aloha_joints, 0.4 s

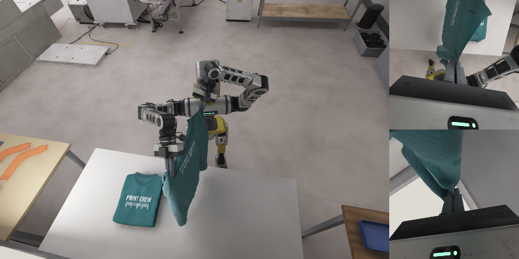R joints 136 25 -98 58 -88 81 -121, 600 -191 656, 75 -1 -66, 29 90 32, 3. L joints 154 10 -86 71 -39 99 57, 275 -49 657, 22 -28 -93, -37 -91 19, 3. Torso joints 484. Base. Camera 929 -64 1391, -59 -2 -81, 4 100 -6
[2.685, 0.167, -1.494, 1.243, -0.677, 1.722, 1.002, 0.02, 2.369, 0.432, -1.702, 1.012, -1.537, 1.416, -2.113, 0.02, 0.484, 0.000, 0.000, 0.000]

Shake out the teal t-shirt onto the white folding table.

[2.678, 0.147, -1.513, 1.257, -0.601, 1.629, 1.114, 0.00, 2.361, 0.403, -1.714, 0.995, -1.538, 1.442, -2.185, 0.01, 0.485, 0.000, 0.000, 0.000]
